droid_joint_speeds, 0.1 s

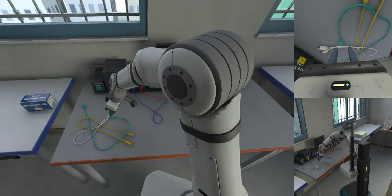R joints -54 21 109 21 35 -53, 342 470 78, -1 34 -94, -100 -3 0, 33. Torso joints 391. Base. Head 17 46. Camera 1 175 603, 66 21 -72, 30 -95 0

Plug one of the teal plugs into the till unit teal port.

[0.01, 0.19, -0.20, 0.24, 0.12, -0.57, 0.70, 0.000, 0.000, 0.000, 0.00, 0.00, 0.00]
